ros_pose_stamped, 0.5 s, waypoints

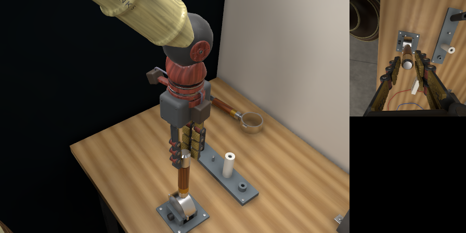R 515 -202 234, 0 -1 -100, 100 -5 0, 33. Base. Camera 117 -488 805, 57 45 -69, 62 -78 0
pose: {position: {x: 0.5151, y: -0.2015, z: 0.2335}, orientation: {x: 0.724, y: 0.690, z: -0.001, w: 0.003}}
gripper: {position: 0.0332}
base: {forward: 0.0000, left: 0.0000, turn_left: 0.000}

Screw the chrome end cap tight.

pose: {position: {x: 0.5151, y: -0.2023, z: 0.2335}, orientation: {x: 0.254, y: 0.967, z: 0.000, w: 0.002}}
base: {forward: 0.0006, left: 0.0000, turn_left: 0.000}
